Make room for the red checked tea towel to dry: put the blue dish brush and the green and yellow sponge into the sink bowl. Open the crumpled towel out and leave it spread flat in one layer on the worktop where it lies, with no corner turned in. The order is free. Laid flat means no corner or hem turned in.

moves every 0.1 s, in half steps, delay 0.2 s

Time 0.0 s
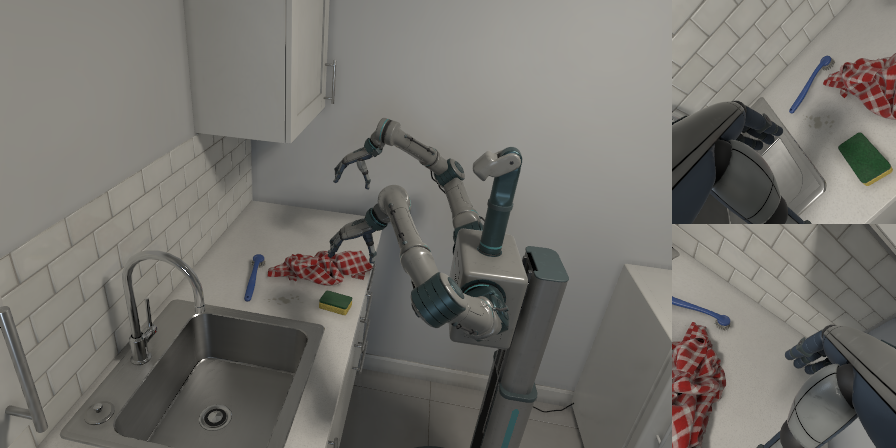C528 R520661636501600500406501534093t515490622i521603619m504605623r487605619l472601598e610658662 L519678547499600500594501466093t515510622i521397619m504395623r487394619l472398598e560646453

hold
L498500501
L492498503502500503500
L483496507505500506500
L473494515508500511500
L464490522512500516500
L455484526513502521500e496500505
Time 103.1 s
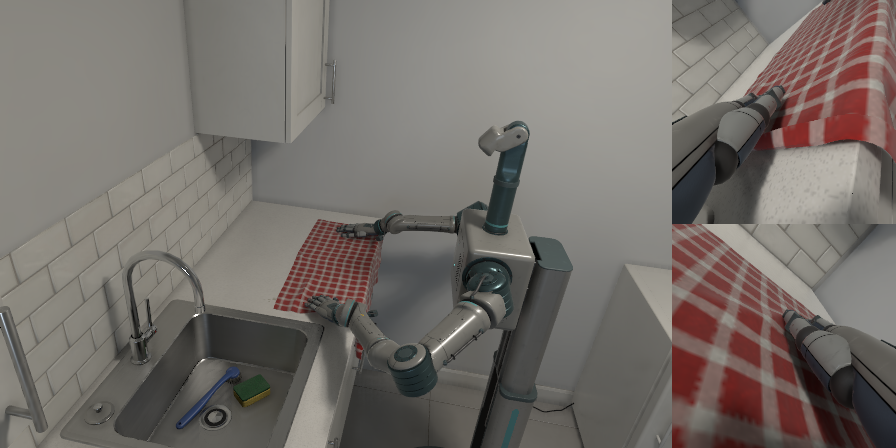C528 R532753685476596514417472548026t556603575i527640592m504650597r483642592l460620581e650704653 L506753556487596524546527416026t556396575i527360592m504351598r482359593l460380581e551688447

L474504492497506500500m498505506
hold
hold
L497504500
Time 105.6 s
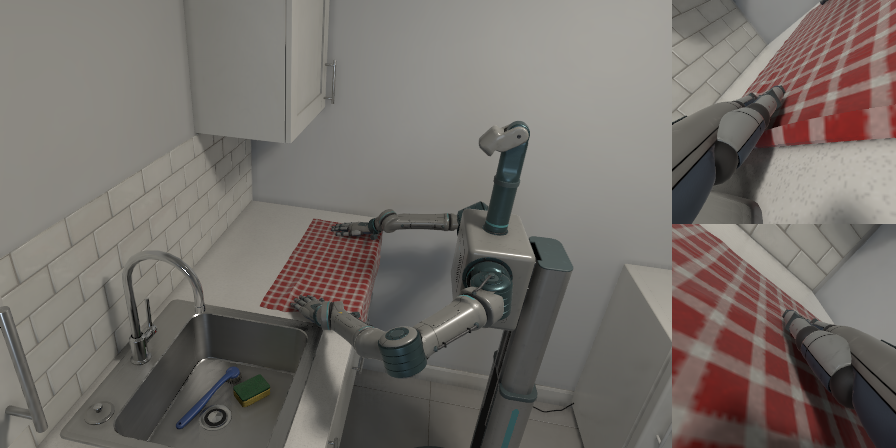C528 R527753687476596514417472548026t556603575i527640593m504649598r483642592l460620581e643703657 L495753556489596524542527413026t556396575i527360592m505350597r482359593l460380581e544680452

R455506516 L458504514499498498500
R455508516m501494506 L456504515m498504504
R463508514498500497500 L456506515497498500500m498503503
R482506509m501495506 L464506512m498504504
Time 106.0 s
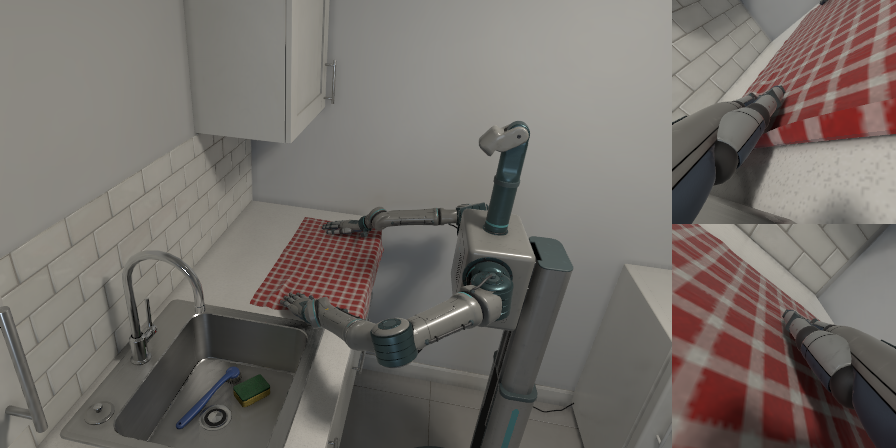C528 R517752690476596514417472547026t556603575i527640593m504648598r483642592l460620581e633699662 L486753558489596524542527413026t556396575i527360592m505350597r482359593l460380581e540680458

hold
hold
Rm500495505
Rm499496505
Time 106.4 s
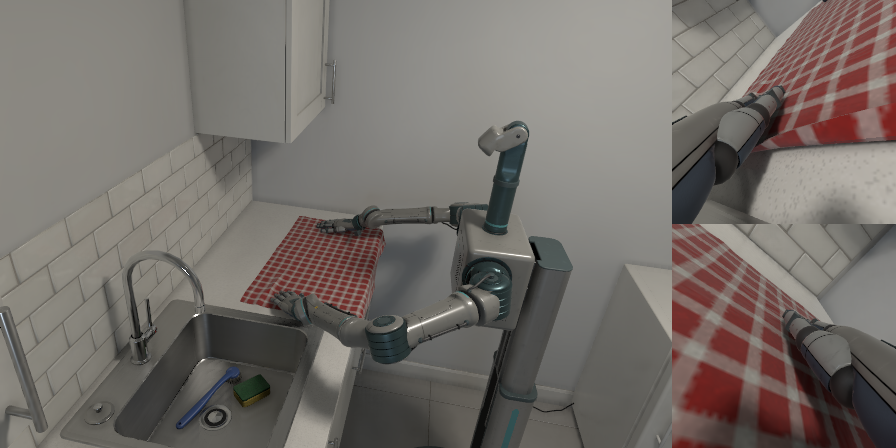C528 R511752692476596514416472547026t556603575i527640593m505649598r483642592l460620581e629699663 L478753561488596524543527414026t555396575i527360592m504350596r482359593l460380581e538682462

Re498508497 L498504501
Lm499504505
Rm499497504
Rm499497503
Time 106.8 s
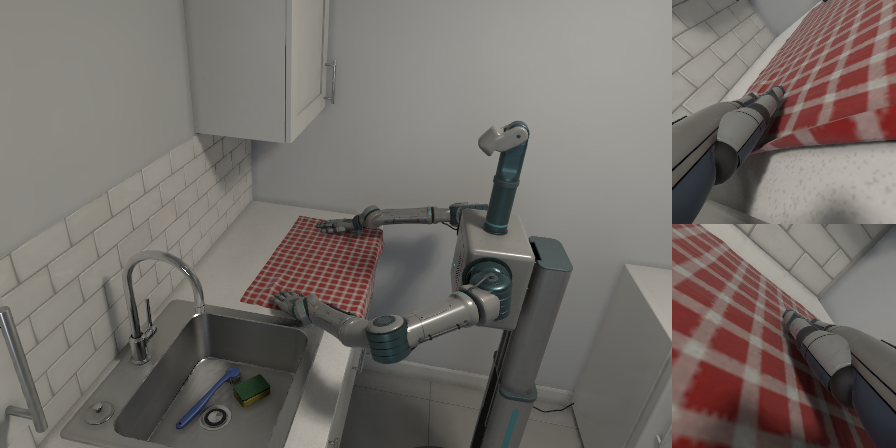C528 R511752692476596514416472547026t556603575i527640593m505649598r483642592l460620581e629700662 L478753561488596524543527414026t555396575i527360592m504350597r482359593l460380581e538682462

Rm499498502 Lm500504505
hold
R500506503m499498502
Rm500498502 Lm500503503
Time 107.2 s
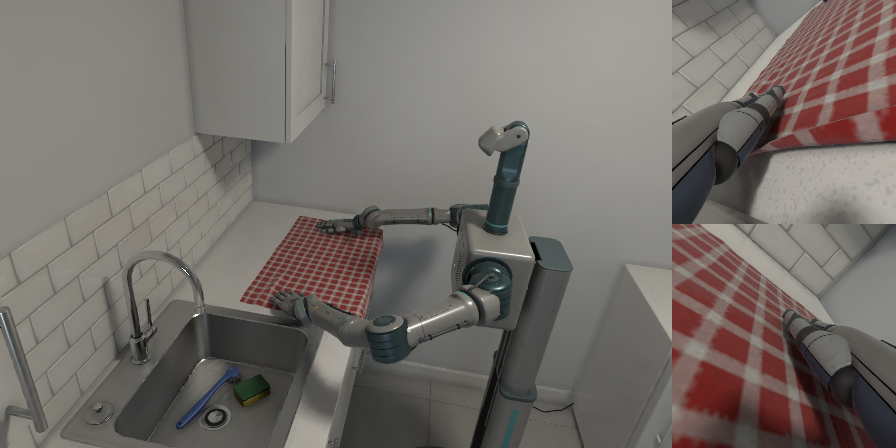C528 R511752692476596514416472547026t556603575i527640593m504649598r483642592l460620581e629700662 L478753561488596524543527414026t555396575i527360592m504350597r482359593l460380581e538682463

Rm500497502
Lm500504503
Rm499495503 L500504500499500498500
hold
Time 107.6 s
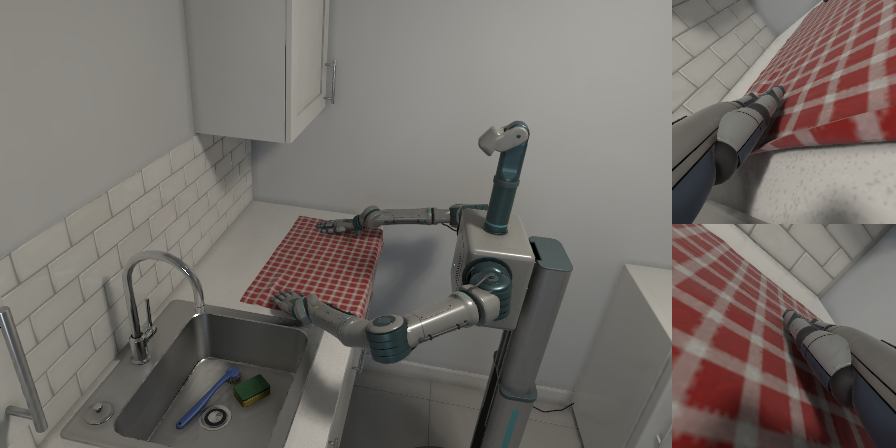C528 R511753692476596514416473547027t556603575i527640593m505650597r483642592l460620581e629700662 L478753561488596524543527414026t555396575i527360592m504350597r482359593l460380581e538682463

Rm499496504 Lm499504505
Ri500500499
Lm499505506
Rm499496505 Lm499504505
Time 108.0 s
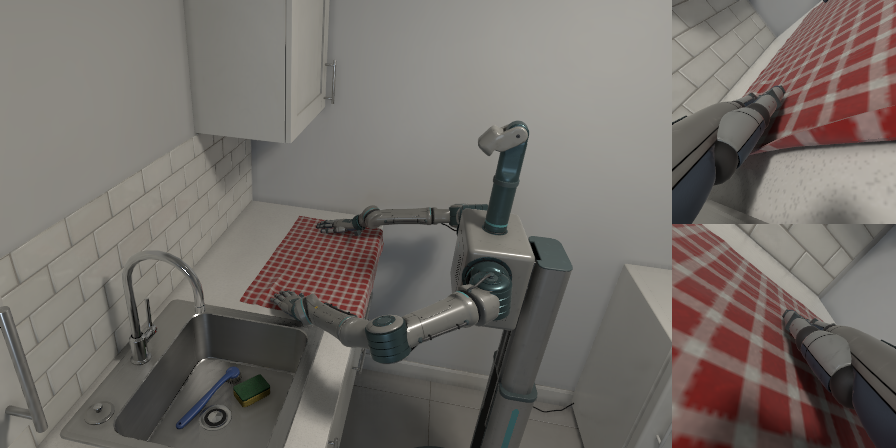C528 R511753692477596513416473547026t556603575i527640593m504649596r483642592l460620581e628700662 L478753561488596524543527414026t555396575i527360592m505350596r482359593l460380581e538682462

Rm499496506
hold
Ri500500501m499496506
R500492500
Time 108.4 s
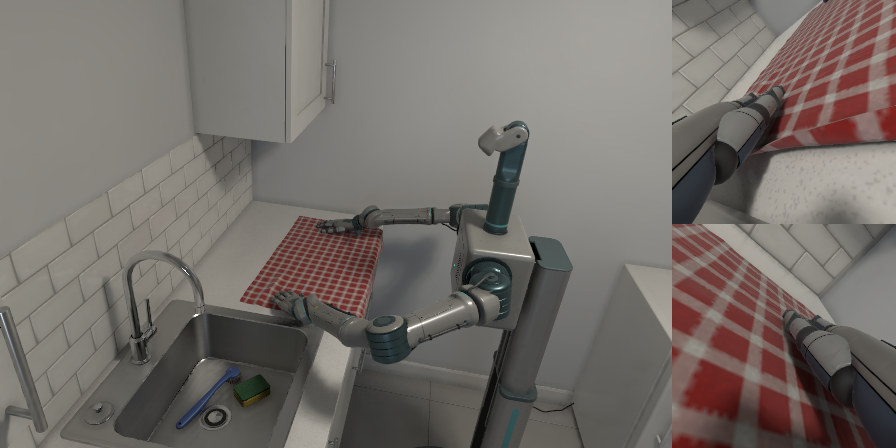C528 R511753692477596513416473547026t556603575i527640592m504649596r483642592l460620581e628700662 L478753561488596524543527414026t555396575i527360592m504350597r482359593l460380581e538682462

R500476500
R507462500 Lm500504505
R516454498m501501498e519456513
R518458494i500500499m501503497e523458511
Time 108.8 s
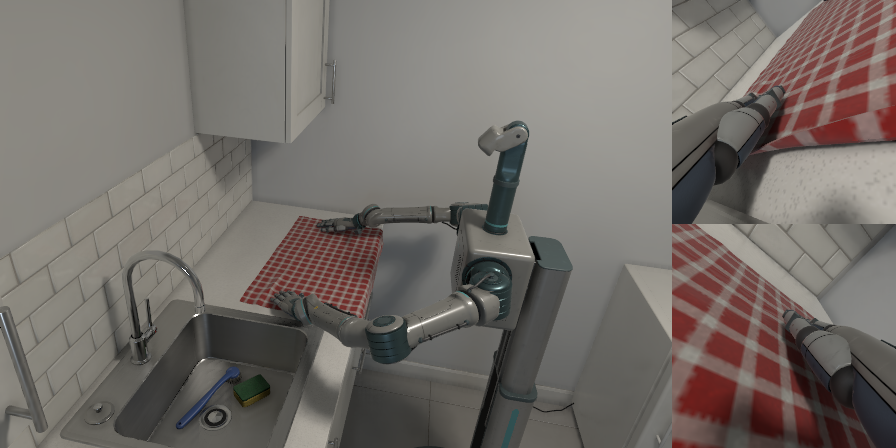C528 R511750692477596513416473548025t556603575i527640592m504646602r483642592l460620581e629698663 L478753561488596524543527414026t555396575i527360592m504350597r482359593l460380581e538682462

R518468494m501504495e521482502 L500504500
R513482498e516496498
hold
Rm500501498
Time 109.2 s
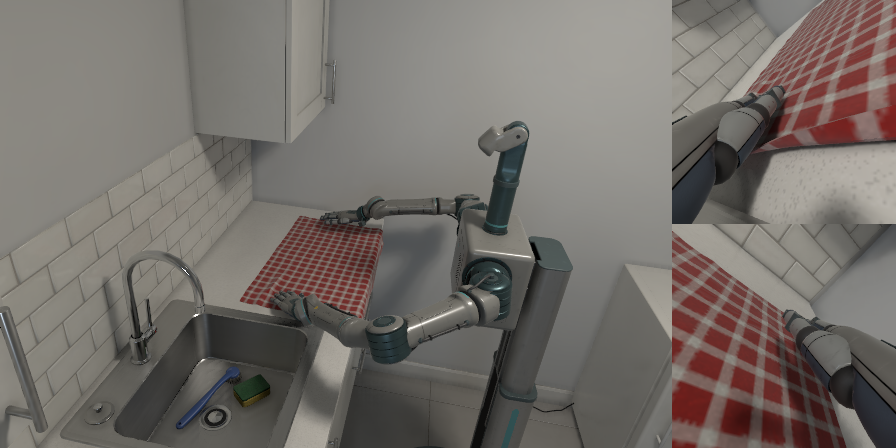C528 R515741691477596513416474548026t556603575i527640592m504648599r483642592l460620581e633691665 L478753561488596524543527414026t555396575i527360592m504350597r482359593l460380581e538682462

Ri500500501
hold
R498500501e499480506
Re496460511 Lm499505504
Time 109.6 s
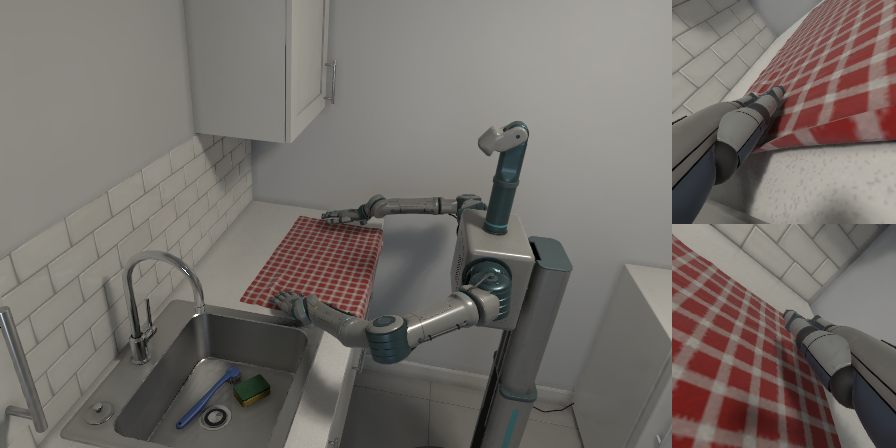C528 R516741691477597513416474548027t556603575i527640592m504650597r483642592l460620581e634691665 L478753561488596524543527414026t555396575i527360592m505350597r482359593l460380581e538682462

Ri500500499e496458511
R499500498i500501499e494462509
Ri500500499e493466508
Re492470506
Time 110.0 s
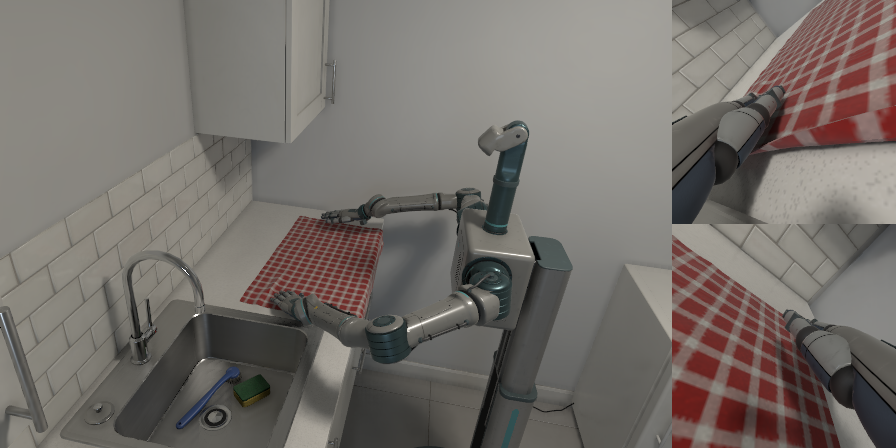C528 R516741691477597513416474548027t556603575i527640593m504650596r483642592l460620581e633685666 L478753561488596524543527414026t555396575i527360592m504351597r482359593l460380581e538682462

Ri500499501 Lm500504505
Re495484504 Lm500504506
R498500501
Re495488504
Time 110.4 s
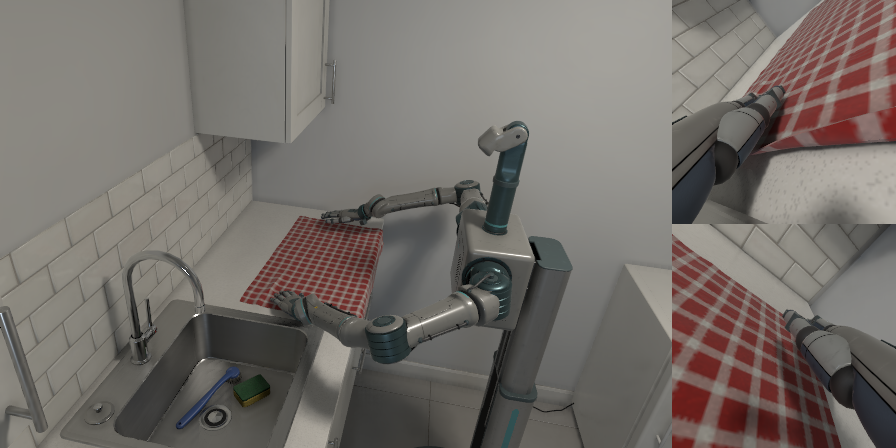C528 R516741691477597513416474548027t556603575i527640592m504650596r483642592l460620581e632679667 L478753561488596524543527414026t555396575i527360592m504351596r482359593l460380581e538682462

Re498486504
hold
Re500492503
hold
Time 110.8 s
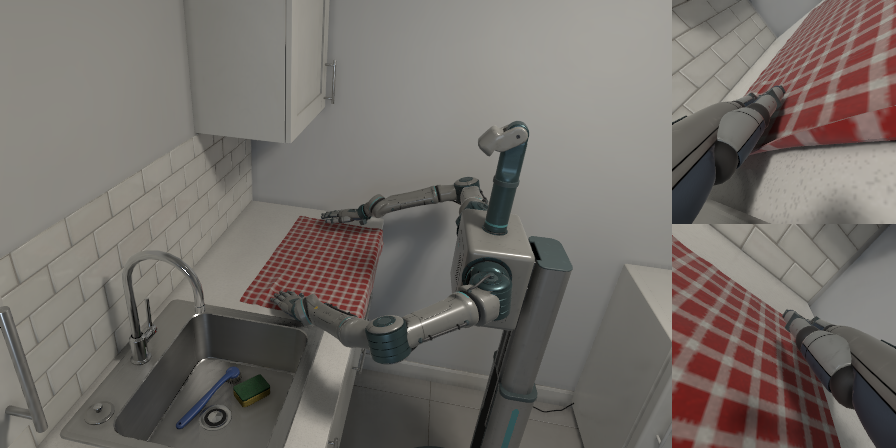C528 R516741691477597513416474548027t556603575i527640593m504651596r483642592l460620581e631676668 L478753561488596524543527414026t555396575i527360592m504350597r482359593l460380581e538682462

hold
hold
hold
R484508502 Lm499505504
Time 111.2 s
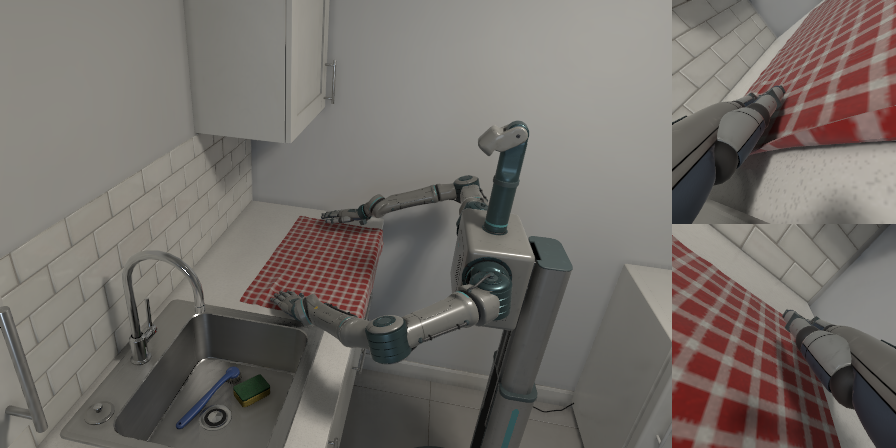C528 R516740691477597513416474548027t556603575i527640593m504651596r483642592l460620581e631675668 L478753561488596524543527414026t555396575i527360592m504350597r482359593l460380581e538682462

R466516505499500498500
R458528506
R458538506499502498500
R471540504 Lm500505506
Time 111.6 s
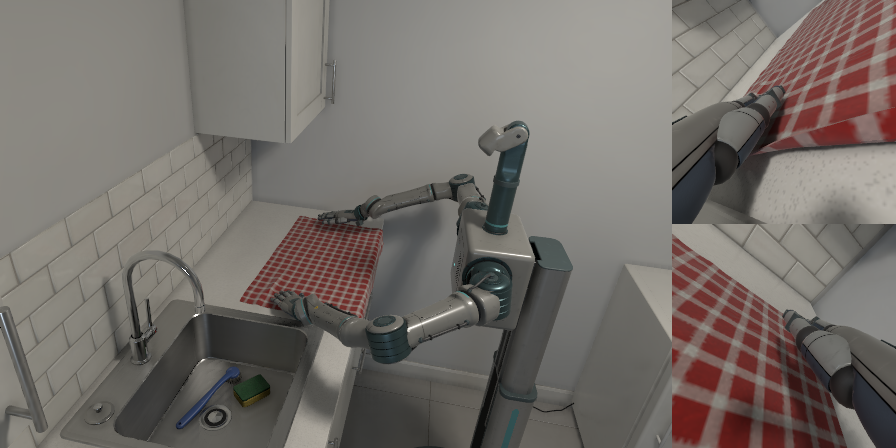C528 R513742691478597513416474548027t556603575i527640593m504651596r483642592l460620581e626674669 L478753561488596524543527414026t555396575i527360592m504351597r482359593l460380581e538682462

R484536502e469504498 Lm500506507
R494532502500500500500e480508497
R497526500e488508497 Lm499504505
R500514500
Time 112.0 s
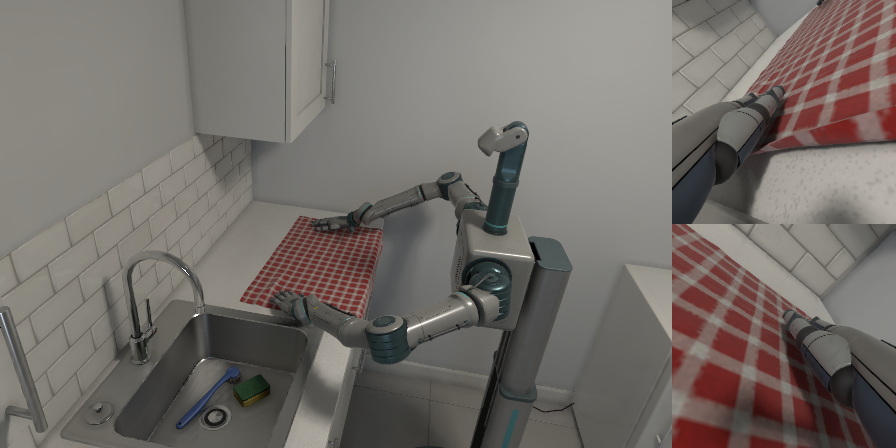C528 R506751692479597512416476549027t556603575i527640593m504651596r483642592l460620581e616673669 L478753561488596524543527414026t555396575i527360592m505351597r482359593l460380581e538682462

hold
Rm500498502
Rm500498503
R498506501m500496504 L498504501
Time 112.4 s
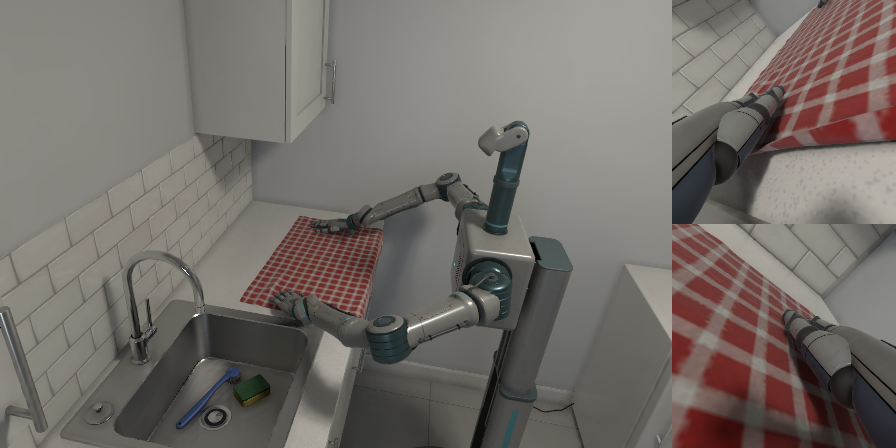C528 R506753692478597513416475549028t556603575i527641591m504652594r483643591l460620581e614674669 L478753561488596524543527414026t555396575i527360592m504350597r482359593l460380581e538682462

R486506505m500495505 L488504504m500504505
R474506509i499499502m500495505 L476504508
R466508510m500495505 L471506511
R464508512498498497500m500496506 L471506511499498498500
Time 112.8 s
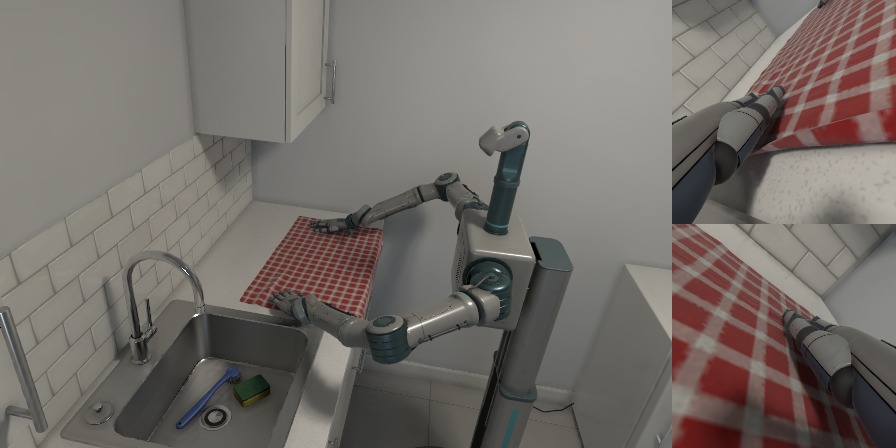C528 R504753693478597513417474549027t556603575i527640592m504651595r483643592l460620581e613674669 L477753561488596524543527414026t556396575i527360592m505351598r482359593l460380581e538682463

R467508512m500495507 L470506510m498503504
R467506512i500499501 L470504510
R465506513i501500500m501494507 L469504513
R465508513499498496500m501494507 L469504513497498500500m498502503
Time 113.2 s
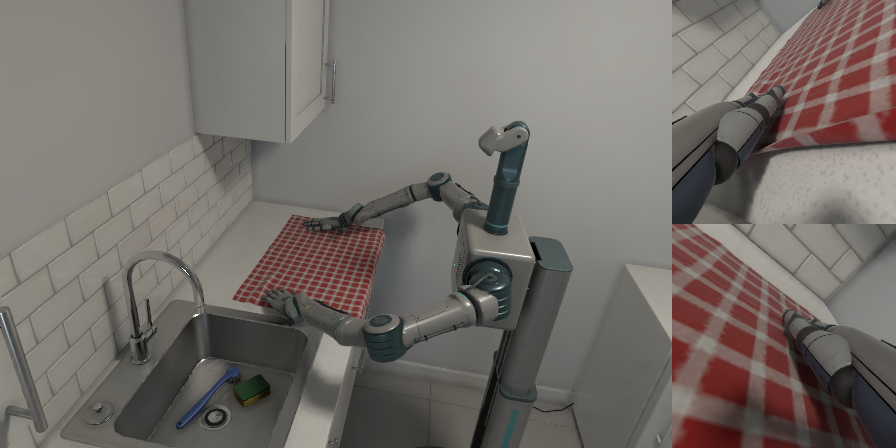C528 R497753695477597512416474548028t556603575i526640592m504651595r483643592l460620581e605673668 L471753563488596524543527414026t555396575i527360592m505350597r482359593l460380581e537685467

R466508510m501494507 L471506511
R466508510i500500499m501493507 L470506510499498498500m499502502
R466508510m500493507 L468504511m499502502
R467508512m500493507 L468504511m499502501
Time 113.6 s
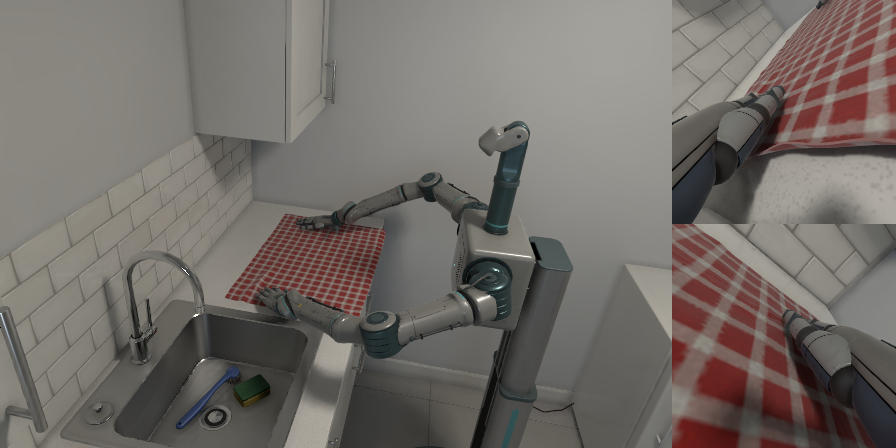C528 R489753698477597512416474547027t556603575i527641592m504651596r483643592l460620581e597673665 L465753565488596524544527414026t556396575i527360592m504350597r482359593l460380581e535687472

R467508512498498497500m500493508 L471506511497498500500
R470508510 L476504511m499503503
R482508506 L483504507
Rm500493508 Lm499503504
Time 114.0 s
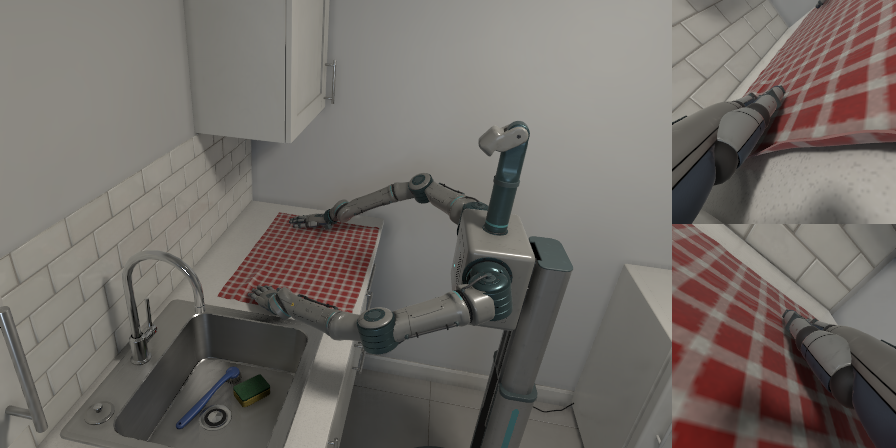C528 R482752700477597512415474547027t556603575i527641592m505650596r483643592l460620581e588673662 L459754567488596524545527415026t555396575i527360592m504350596r482359593l460380581e534689479

hold
Rm500493508
R503504498 L498500501m500504504
R503486498 L498482501
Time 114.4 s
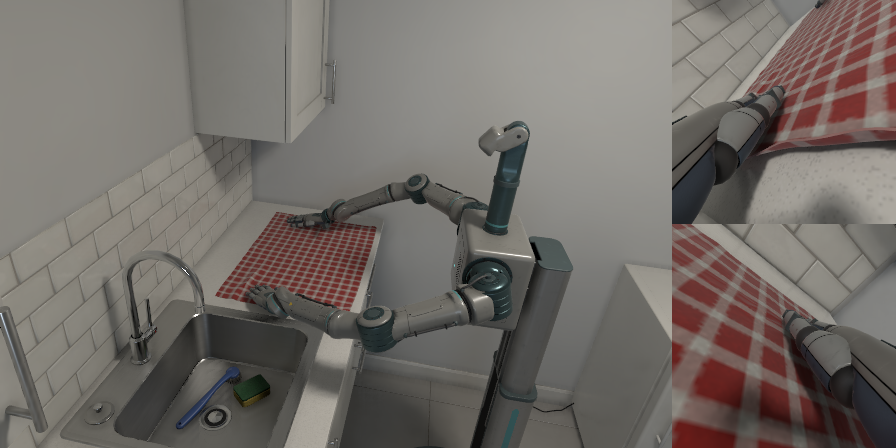C528 R480752701477597512415474546027t556603575i527641592m505650596r483642592l460620581e584673660 L458754568487596524545527415026t555396575i527360592m504350596r482359593l460380581e534690481

R505460496 L500460500
R512430496498502497500 L506436495499500498500m500500501
R526412495499506498500m500503497 L516422488499498498500m500498499
R557424493499512496500m500506494 L532426479499496498500m501497497e504446452
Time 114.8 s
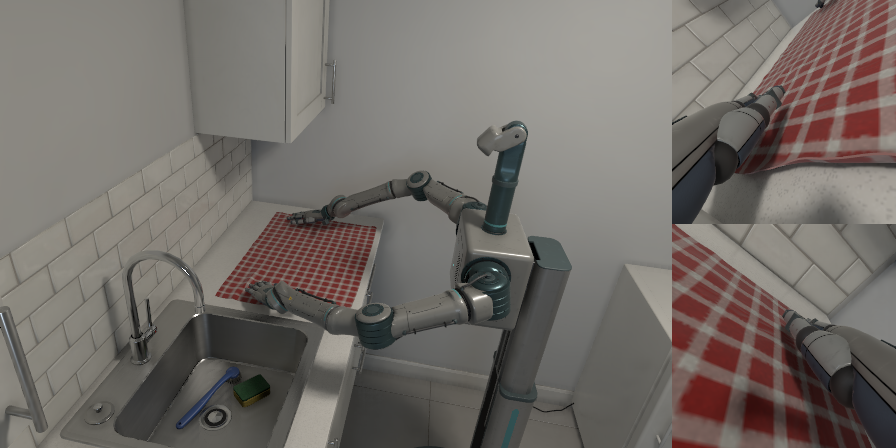C528 R480747701478597512415475547024t556603575i527641592m505644604r483642592l460620581e586671661 L457748568488597523545526415025t555396575i527360592m504354600r482359593l460380581e534687479

R582448490498516494500m500506494e596494529 L545444470498496497500e513452443
R593470488495520494500e602514524 L553464464498496497500m500499498e519454439
R599486487495522494500 L556476461498496497500m500499499
R602490487495524494500m500501498 L556478459496496498500
